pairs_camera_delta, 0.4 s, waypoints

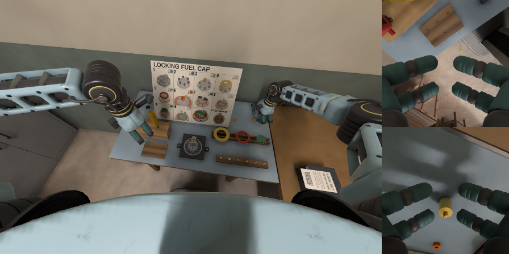R 382 -53 747, 0 50 87, 21 85 -49, 25, tips 19 -21 109, 19 21 109, -19 21 109, -19 -21 109. L -180 19 461, 0 49 87, 71 62 -35, 15, tips 19 16 109, 19 -16 109, -19 -15 109, -19 16 109. Base. Head 0 60. Camera 634, 0 -50 -87

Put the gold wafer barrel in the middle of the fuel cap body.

R: position x=+0 y=+4 z=+9 rotation rx=+0.1 ry=+0.0 rz=-0.1 grip=-1 index index_x=+0 index_y=+0 index_z=+0 middle middle_x=+0 middle_y=+0 middle_z=+0 ring ring_x=+0 ring_y=+0 ring_z=+0 | L: position x=+0 y=+0 z=+0 grip=+1 thumb thumb_x=+0 thumb_y=+0 thumb_z=+0 index index_x=+0 index_y=+0 index_z=+0 middle middle_x=+0 middle_y=+1 middle_z=+0 ring ring_x=+0 ring_y=+0 ring_z=+0 | base forward=+0 left=+0 turn_left=+0.0
